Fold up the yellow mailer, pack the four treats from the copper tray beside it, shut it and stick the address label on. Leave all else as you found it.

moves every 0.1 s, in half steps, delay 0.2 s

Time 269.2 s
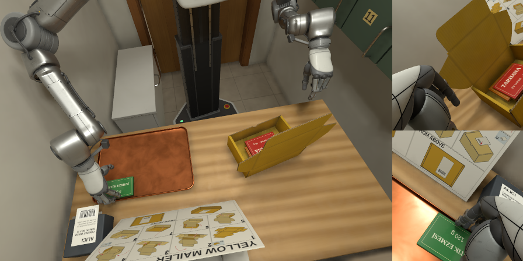C558 R407680303503595529519528406096t509494633i524603637m507608636r488608632e371581383 L591646375501598480497520598027t514479634i516419636m506454580r489456571e592630492

R501502503
hold
hold
R501500509m499502499
R500500515e494492504
R498500525m499502500
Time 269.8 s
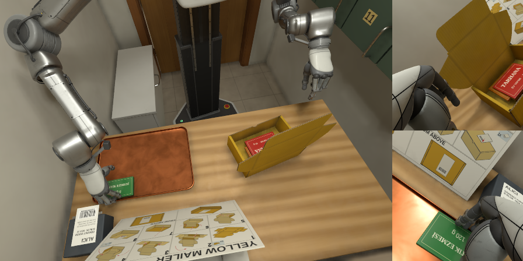C558 R407680303503596529519528406095t509494633i524603637m507607635r488608632e371581384 L592646375501598480497520598027t514479634i516419636m506454580r489456571e592630492

R497502529
R497502523m500498501
R499500513
R500486504m500496501
R503472499500502500500m500495501
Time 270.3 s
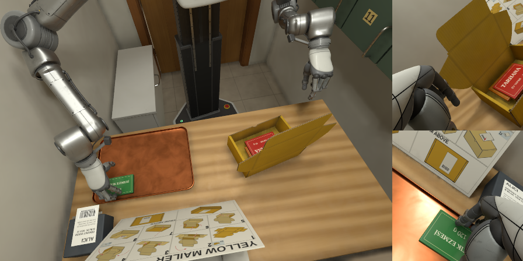C558 R406680307503596528519527406098t509494633i524603637m506612634r488608632e368580386 L592646375501598480497520598027t514479634i516419636m506454580r489456571e592630492

R502472494484502498500
R502486496470502494500m500499500
R502496501462502493500m500501500
R502498501462504493500
R499500502474502496500
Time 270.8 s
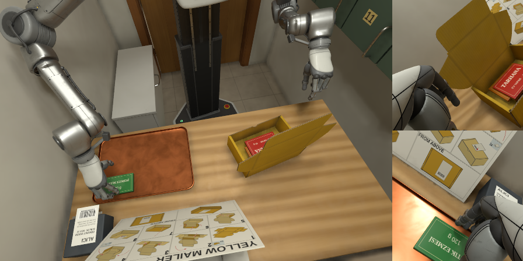C558 R407676305506599515518514403096t509494633i524603637m506607635r488608632e366582395 L592646375501598480497520598027t514479634i516419636m506454580r489456571e592630492

hold
hold
hold
hold
hold
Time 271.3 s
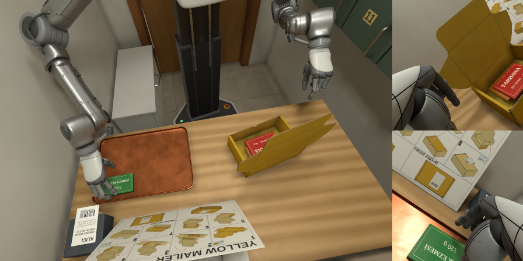C558 R407677304508600500517499401096t509494633i524603637m506608636r488608632e366588402 L592646375501598480497520598027t514479634i516419636m506454580r489456571e592630492

R503496503
R503496503
hold
hold
R500526504501502498500t500502500i501506498m500498500r500498500
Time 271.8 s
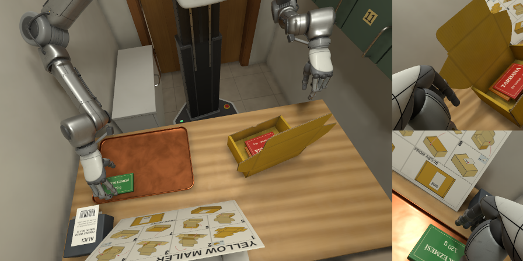C558 R407676305508600500517499401096t509494633i524603637m506608636r488608632e366588402 L592646375501598480497520598027t514479634i516419636m506454580r489456571e592630492

R500552506500502496500i501504498
R500554504
R499538502t500501500i500504498
R501524503
R501514503t500502501i500507498
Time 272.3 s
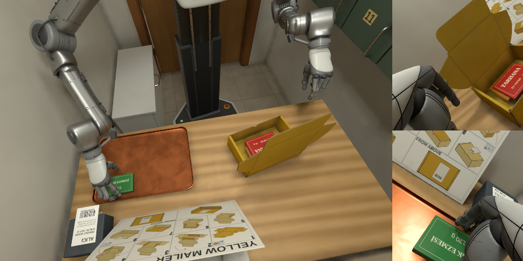C558 R407687305510599500516498401093t510496633i525603637m506606635r488607631e370595402 L591646375501598480497520598027t514479634i516419636m506454580r489456571e592630492

Rt500506501i500505499m500499500
Rt500499500i500502498m500501500
R501508503t500499500i500503499
Ri500499499
R500506504t500505501i500501500m500498501r500497500
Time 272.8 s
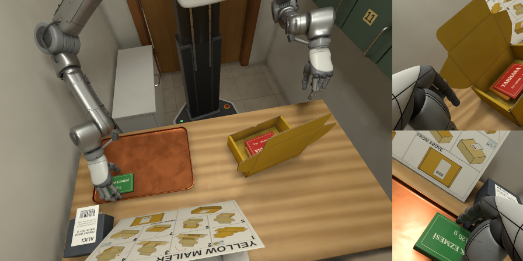C558 R407688305510599499516498401094t510496634i525607636m506606635r488607631e371596402 L592646375501598480497520598027t514479634i516419636m506454580r489456571e592630492

R500500504t500513501i500496501m500496501r500496500
R500496504t501521501i500492502m500494501
R500496504t500521501i500490502m500493501
Rt500517500i500492501m500494500r500497500
R501498503t499513499i500493500m500494500r500495500
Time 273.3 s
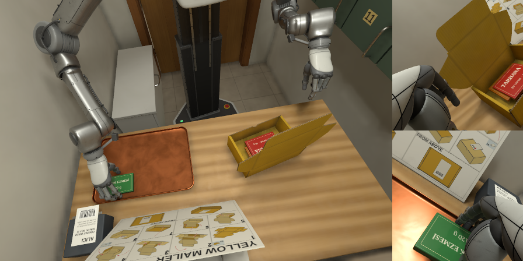C558 R407687305510599500516498401074t512511635i525600638m506601636r488603631e371596403 L592646375501598480497520598027t514479634i516419636m506454580r489456571e592630492

Rt499511498m500494499
Rt499512498i499493499m500494499
Rt500514498i499492499m500493499
Rt500517498i500491499m500492500r500498500
Rt500518498i500490500m500491500
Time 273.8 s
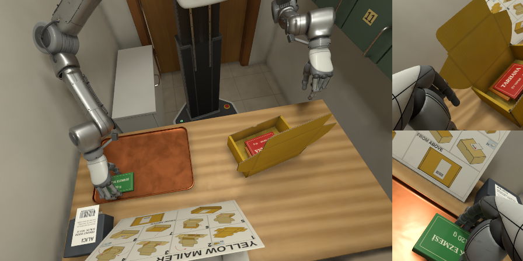C558 R407687305510599500516498401071t512511634i524598636m506598635r488599631e371596403 L592646375501598480497520598027t514479634i516419636m506454580r489456571e592630492

Rt501519498i500489500m500490500r500498500
Rt501519498
Rt501519498
Rt501519498i499490500r500498500
Rt501519498
R502498501t501519498
Rt501520498
Rt501520498
Rt501520498r500498500
Rt501520498
R501492503t501520498
R501482503t501520497m500492499
R504456500t501520497
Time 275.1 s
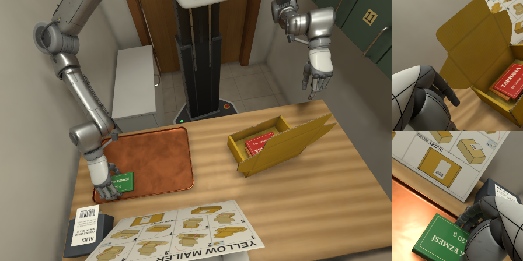C558 R407687305510599500516498401070t512511634i525597636m506597635r488598631e371596403 L592646375501598480497520598027t514479634i516419636m506454580r489456571e592630492

R512422498t501520498
R524402504500498500500t501520498
R543404511500496500500t501520498
R564420518500496500500t501520498
R582446527502494501500t501520498
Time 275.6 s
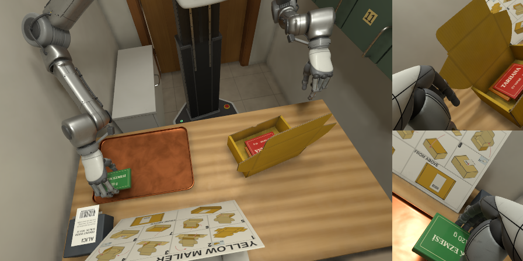C558 R410671305510600500517498401070t512511634i525597636m506597635r488598631e365586403 L591646375501598480497520598027t514479634i516419636m506454580r489456571e592630492

R597466533t501520498e511516494
R601480537501494498500t501520498e520532493
R601486537t501520498e526542494
R601490539500494500500t501520498
R601488537500494500500t501520498
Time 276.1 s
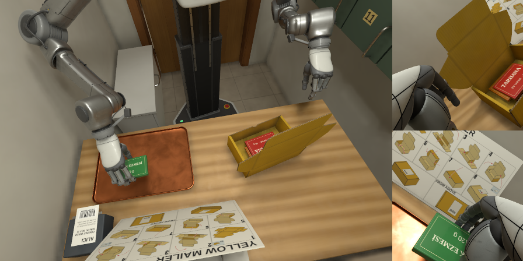C558 R433661312510600500521498402070t512511634i525597636m506597635r488598631e368591402 L592646375501598480497520598027t514479634i516419636m506454580r489456571e592630492

R603488538500494500500t501520498
R603488538500494500500t501520498
R601488537t501520498
R601490539501496498500t501520498e554550479
R601490539501494498500t501520498e559546477
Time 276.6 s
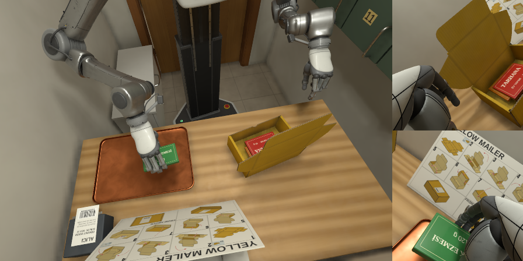C558 R459658322509600501525498403070t512511634i525597636m506597635r488598631e379605399 L592646375501598480496520598027t514479634i516419636m506454580r489456571e592630492

R601488537500494500500t501520498e566548477
R601488537500494500500t501520498r501498500e572548478
R601490537501494498500t501520498e576546477
R602492536501494498500t501520498e581544477
R603494529t501520498r500498500e589540474
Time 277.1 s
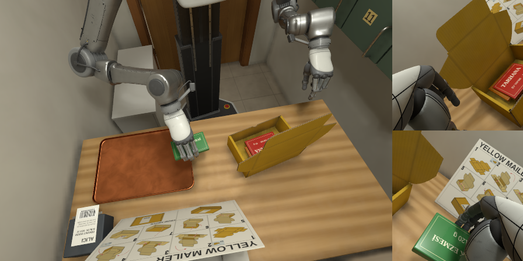C558 R486656331510600501529498404070t512511634i525597636m507597635r489598631e397618394 L592646375501598480496520598027t514479634i516419636m506454580r489456571e592630492

R605494524500496500500t501520498
R605496519500496500500t501520498
R605500513500496500500t501520498
R605502508500496500500t501520498e598518473
R605502507501496498500t501520498e596510472
